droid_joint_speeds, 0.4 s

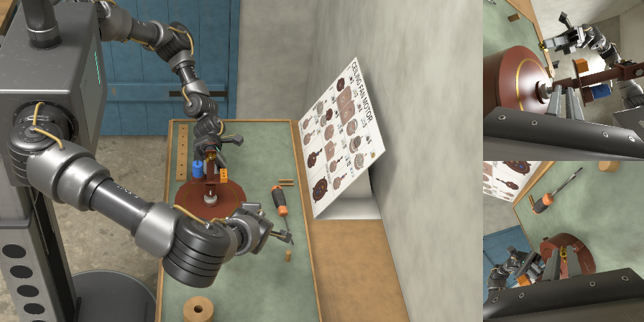R joints 87 38 -124 101 -14 14 -25, 499 -113 104, 0 73 -69, -4 -68 -73, 14. L joints 46 40 -93 103 4 27 106, 405 12 130, 2 -100 0, -49 -1 87, 10. Torso joints 812. Base. Camera 405 -1148 1294, 5 73 -69, 100 -4 4

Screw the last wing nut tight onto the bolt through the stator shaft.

[-0.29, 0.36, 0.00, 0.11, 0.57, 0.38, -1.71, 1.00, 0.00, 0.00, 0.00, 0.00, 0.00, 0.00, 0.00, 1.00, -0.001, 0.000, 0.000, 0.000]
